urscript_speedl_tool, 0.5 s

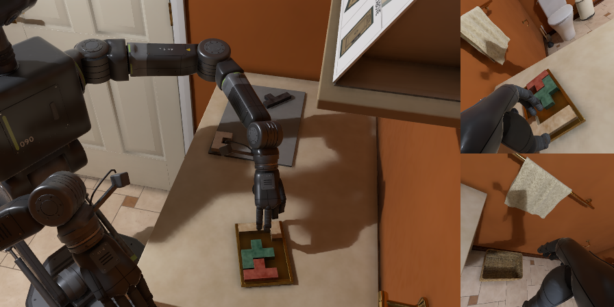R -179 712 382, 0 100 0, 75 0 -66, 96, tips 15 -12 123, 21 106 124, 4 106 125, -13 107 122, -28 104 102. L 82 912 707, 1 100 -4, -7 4 100, 39, tips 15 -19 125, 24 -74 126, 6 -73 126, -10 -40 66, -21 -39 59. Base. Camera 970, 0 69 72, 100 0 0

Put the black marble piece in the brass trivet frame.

speedl(in_tool([0.000, 0.000, 0.000, 0.00, 0.00, 0.00]), a=5) # right
rq_move(0) # right
set_thumb([0.000, 0.000, 0.000]) # right
set_index([0.000, 0.000, 0.000]) # right
set_middle([0.000, 0.000, 0.000]) # right
set_ring([0.000, 0.000, 0.000]) # right
set_little([0.000, 0.000, 0.000]) # right
speedl(in_tool([-0.011, 0.056, -0.002, 0.00, 0.00, -0.06]), a=5) # left
rq_move(107) # left
set_thumb([0.000, 0.020, 0.000]) # left
set_index([0.000, -0.021, 0.000]) # left
set_middle([0.000, -0.022, 0.000]) # left
set_ring([0.000, 0.000, 0.000]) # left
set_little([0.000, 0.000, 0.000]) # left
set_base([0.000, 0.000, 0.000])
